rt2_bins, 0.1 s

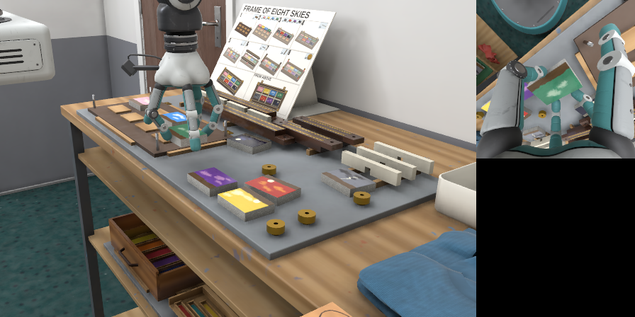R 401 -46 84, 0 0 -100, 100 0 0, 59, tips 0 -37 146, 97 -31 141, 22 31 146, -22 31 146, -98 -32 141. Base. Camera -13 -855 369, 52 78 -36, 83 -55 0

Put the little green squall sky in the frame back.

0 139 143 129 128 128 129 183 128 128 128 128 128 128 128 128 128 128 128 128 128 128 128 128 128 128
